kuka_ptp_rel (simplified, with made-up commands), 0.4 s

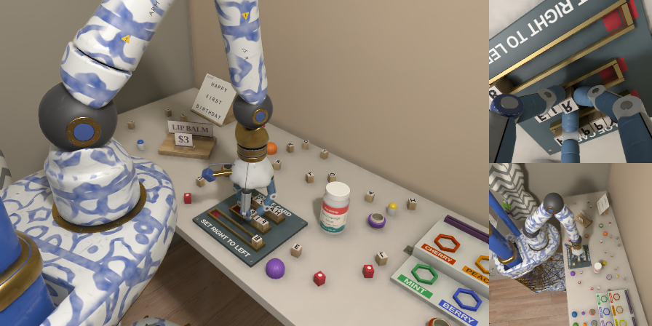R joints 40 32 -1 139 3 9 -52, 283 -194 768, 0 0 -100, 99 15 0, 14, tips 0 -15 147, 10 7 146, -15 9 147. Torso joints 506. Base. Camera -340 -463 1361, 75 34 -56, 42 -91 0

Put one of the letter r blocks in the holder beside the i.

PTP_REL {A1 0.32, A2 0.86, A3 0.11, A4 -0.12, A5 -0.07, A6 -0.74, A7 -0.16}
GRIP(0.0)
